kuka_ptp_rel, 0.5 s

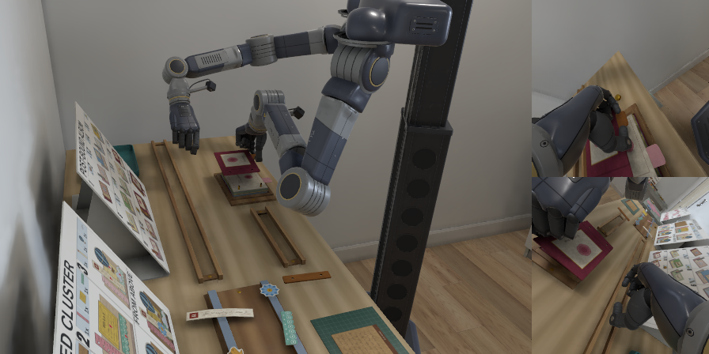R joints 3 76 -86 42 115 -78 -92, 525 54 92, 5 3 -100, -55 84 0, 20, tips 16 23 106, 17 72 107, 6 44 74, -10 40 66, -21 39 59. L joints 49 33 -97 118 31 -72 -1, 347 -4 68, 6 2 -100, -48 88 -1, 16, tips 17 -22 107, 18 -62 107, 6 -43 69, -10 -41 61, -22 -40 56. Torso joints 589. Base. Camera 134 1258 639, 12 -89 -44, -99 -16 4

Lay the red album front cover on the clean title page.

R: GRIP(19.4)
L: PTP_REL {A1 -4.09, A2 -2.37, A3 -0.23, A4 -2.38, A5 -4.25, A6 1.11, A7 2.24}
L: GRIP(12.8)
